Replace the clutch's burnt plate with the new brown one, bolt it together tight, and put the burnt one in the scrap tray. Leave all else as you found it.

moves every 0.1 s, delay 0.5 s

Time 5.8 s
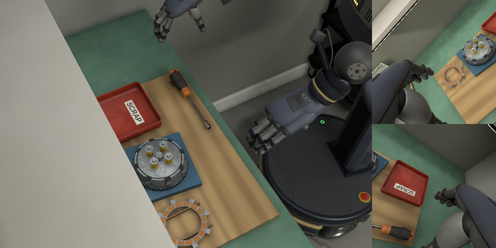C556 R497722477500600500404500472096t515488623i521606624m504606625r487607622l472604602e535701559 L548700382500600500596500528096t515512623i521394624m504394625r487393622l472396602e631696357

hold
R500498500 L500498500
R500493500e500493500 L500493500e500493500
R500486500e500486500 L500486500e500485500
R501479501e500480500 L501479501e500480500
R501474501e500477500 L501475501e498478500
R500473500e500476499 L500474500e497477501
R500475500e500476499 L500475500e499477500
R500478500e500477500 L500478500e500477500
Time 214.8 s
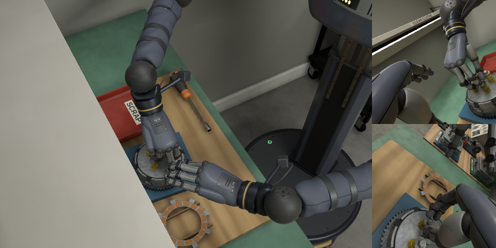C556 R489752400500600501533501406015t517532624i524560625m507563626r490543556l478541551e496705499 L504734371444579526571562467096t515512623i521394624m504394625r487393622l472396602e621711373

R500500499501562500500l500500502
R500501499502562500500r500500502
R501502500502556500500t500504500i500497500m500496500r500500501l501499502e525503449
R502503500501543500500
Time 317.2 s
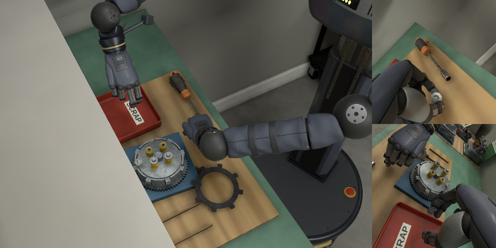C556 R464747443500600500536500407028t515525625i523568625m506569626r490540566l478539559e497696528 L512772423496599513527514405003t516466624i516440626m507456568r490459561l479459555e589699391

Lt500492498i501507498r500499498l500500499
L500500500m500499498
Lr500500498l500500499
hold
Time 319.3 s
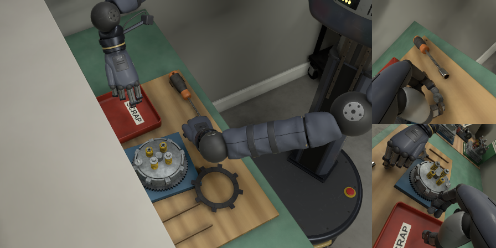C556 R464747443500600500536500407028t515525625i523568625m506569626r490540566l478539559e497696528 L511773423496599513527514405009t516469624i516436626m507455566r490458558l478459553e589699393

Lm499500502r500500502
Lt499504500m499500502r500500502l500500502
Lt499503501m500500502r500500502
L501500499m500500502
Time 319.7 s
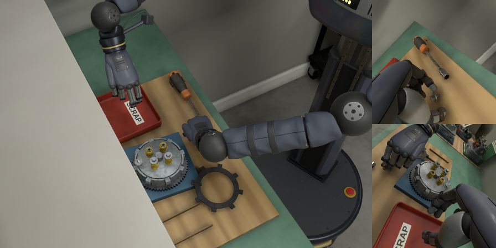C556 R464747443500600500536500407028t515525625i523568625m506569626r490540566l478539559e497696528 L511773423496599513527514405020t515478624i515430626m507456570r490459562l479462557e589699393

L501496500t499502501
L501492500
L500489500501498499500t500498500
L500489499502494498500t501496500
L500492499505485496500
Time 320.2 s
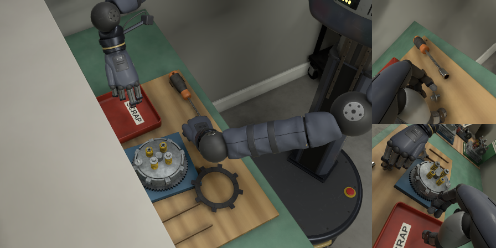C556 R464747443500600500536500407028t515525625i523568625m506569626r490540566l478539559e497696528 L511773423496599513527514405021t515479624i515430626m506456573r490459566l478462559e589699393

L500495498508477495500
L501497496509472494500t500499500
L501497496510471493500e524506478
L502497497510471493500e522503479
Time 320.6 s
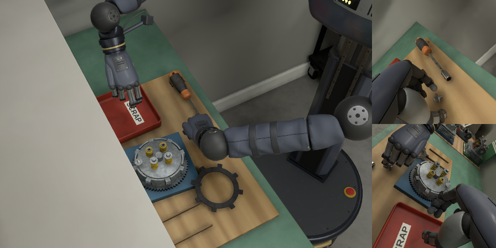C556 R464747443500600500536500407028t515525625i523568625m506569626r490540566l478539559e497696528 L512770422497599514529514405022t514480625i515430626m506456574r490459566l478461560e590699390

L501497497510470493500
L501497497510470493500
L502497497509472493500
L501497498508476494500e505484483
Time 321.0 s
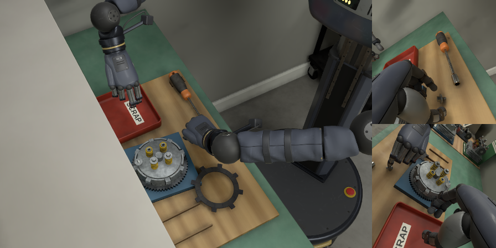C556 R464747443500600500536500407028t515525625i523568625m506569626r490540566l478539559e497696528 L512768422498597523560520423019t515477625i515430626m506456574r490459566l478461560e598701382

L501498498507480495500
L501499498506482495500
L501499499505484495500e497484492
L501498500506485496500
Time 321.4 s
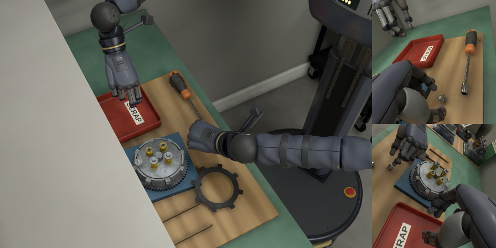C556 R463747443500600500536500407028t515525625i523568625m506569626r490540566l478539559e497696528 L512767421495593536589521459019t515477625i515430626m506456574r490459566l478461560e606702374

L501498499506484496500e520525504
L501498497505483496500
L502499497506479495500
L502498497508475494500
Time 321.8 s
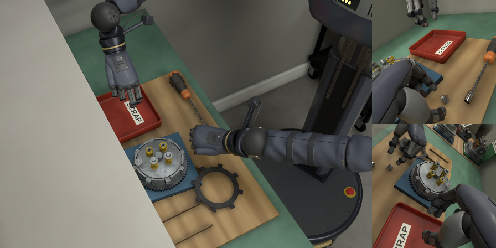C556 R464747443500600500536500407028t515525625i523568625m506569626r490540566l478539559e497696528 L512766420490590542598516488019t515477625i515430626m506456574r490459566l478461560e607694368

L501498497507476494500
L500498497505481496500
L500499499503489498500
hold
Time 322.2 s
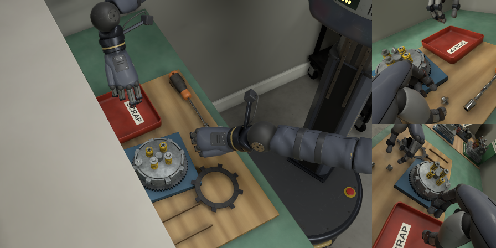C556 R464746443500600500536500407028t515525625i523568625m506569626r490540566l478539559e497696528 L512765420485587546599510512019t515477625i515430626m506456574r490459566l478461560e613701369

L500500500500499500500
hold
hold
L499500502498507501500t500499500i500501500
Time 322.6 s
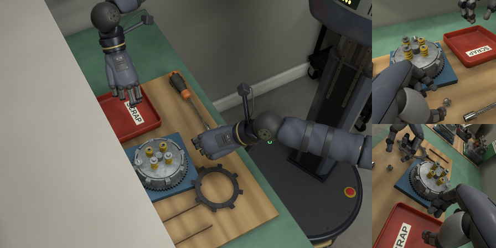C556 R464747443500600500536500407028t515525625i523568625m506569626r490540566l478539559e497696528 L513764419477584549591501542019t515477625i515430626m506456574r490459566l478461560e621714376

L498501503495514502500
L497501503492522502500
L496502505490528503500e471461480
L496502505489530504500e466456484
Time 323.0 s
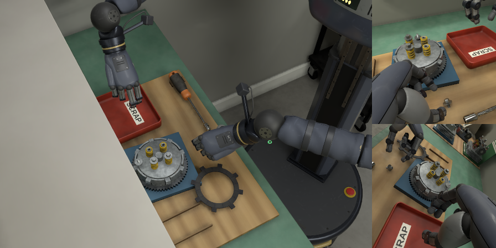C556 R464747443500600500536500407028t515525625i523568625m506569626r490540566l478539559e497696528 L513764419476584549590500544019t515477625i515430626m506456574r490459566l478461560e622716378

L497502504489528504500
L496501503489527504500
L497501504490526503500
R501500500 L497501506490527503500
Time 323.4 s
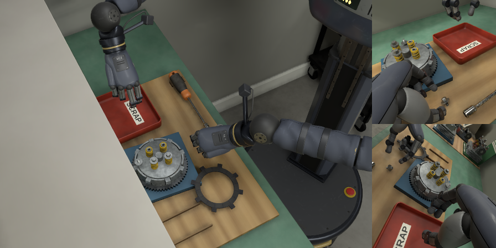C556 R464747443500600500536500407028t515525625i523568625m506569626r490540566l478539559e497696528 L512765420485588546598505521018t515476625i516430626m506456574r490459566l478461560e617710374

L498502507489529504500
L497502507489531505500e487512522
L497502506488532504500e484508524
L498502506489529504500e482502522
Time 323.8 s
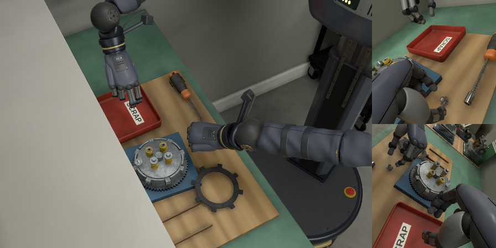C556 R463747443500600500536500407028t515525625i523568625m506569626r490540566l478539559e497696528 L511766421497594535597511479018t515476625i516430626m506456574r490459566l478461560e604694370

L498501505491522503500e484497516
L499501503494514502500e489496511
L500501500497507501500
hold
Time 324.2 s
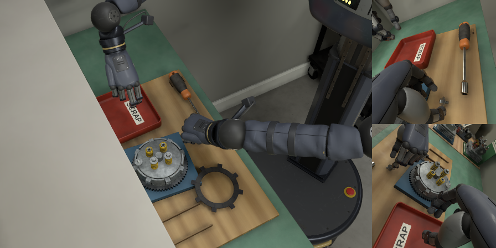C556 R464747443500600500536500407028t515525625i523568625m506569626r490540566l478539559e497696528 L510767423503598520579509439018t515476625i516430626m506456574r490459566l478461560e599697377

L501500500
hold
hold
L500504500500499500500
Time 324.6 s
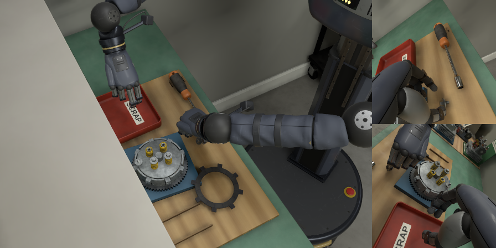C556 R463747443500600500536500407028t515525625i523568625m506569626r490540566l478539559e497696528 L509767425504600507558504419018t515476625i516430626m506456574r490459566l478461560e592697384

L501508500500498500500
L501509500500498500500
L501507500
L500506500
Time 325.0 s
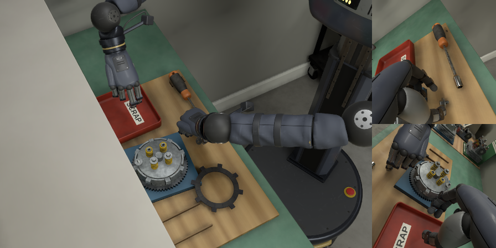C556 R464747443500600500536500407028t515525625i523568625m506569626r490540566l478539559e497696528 L509767425504600507558504418018t515476625i516430626m506456574r490459566l478461560e592696385

L500506500
L500506500
L500505500
L500503500
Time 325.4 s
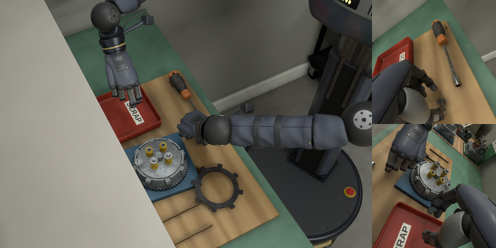C556 R464747443500600500536500407028t515525625i523568625m506569626r490540566l478539559e497696528 L509770425504600507559503420018t515476625i516430626m506456574r490459566l478461560e592698385

hold
hold
hold
Lt500496499i500505499
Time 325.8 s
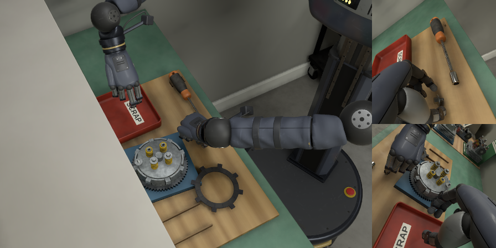C556 R464747443500600500536500407028t515525625i523568625m506569626r490540566l478539559e497696528 L509773425504600507560503420018t515476625i516430626m506456574r490459566l478461560e592699387

Lt500493498i500508498m500500498r500500498l501499498
Lt500498499i500503499m500500501r500501500l501499500
Lt500496499i500504499m500500499r500500499l500499499
Lt500498500m500500497r500500497l500500498
Lr500500497
Lt500498500i500502500m500500497r500500497l501500498
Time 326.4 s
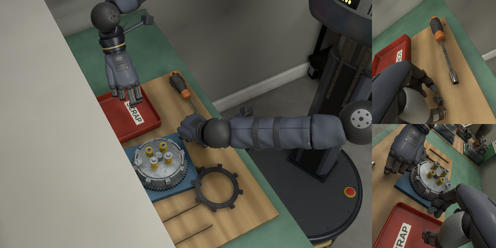C556 R464747443500600500536500407028t515525625i523568625m506569626r490540566l478539559e497696528 L509774425503600507560504420015t515474624i516433625m506456574r490459566l478461560e592699388

Li500502500m500500497r500500497l501499498
Lt500497500i500503500m500500497l500499498
Lr500499498l500499498
Lt500496499i500504499m500500498
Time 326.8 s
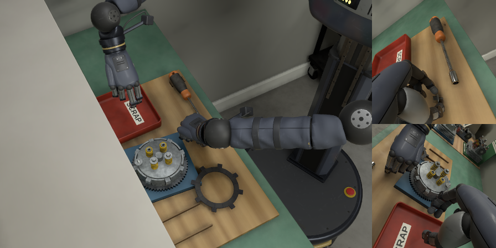C556 R464747443500600500536500407028t515525625i523568625m506569626r490540566l478539559e497696528 L509774425503600507560504420009t515470623i516437624m506456571r490460563l479461557e592699388

Lt500496499i500505499
Li501505499
hold
hold
